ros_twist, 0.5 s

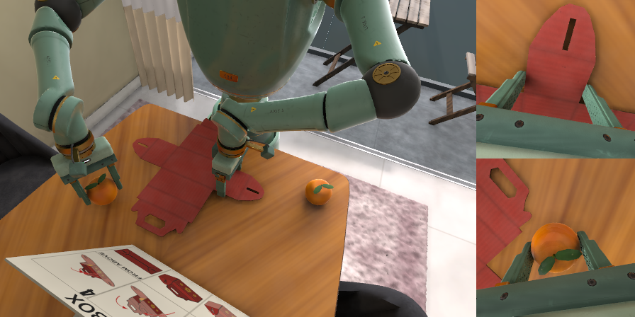R 599 -107 794, 11 21 -97, 88 -47 -1, 63. L 408 129 755, 0 0 -100, 100 -1 0, 86. Camera 827 304 1386, -60 -22 -77, -42 91 6

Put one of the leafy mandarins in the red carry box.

right_twist: {linear: {x: -0.130, y: 0.091, z: -0.006}, angular: {x: 0.00, y: -0.01, z: 1.21}}
right_gripper: {position: 0.061}
left_twist: {linear: {x: 0.028, y: 0.041, z: 0.000}, angular: {x: 0.00, y: 0.01, z: 0.00}}
left_gripper: {position: 0.106}
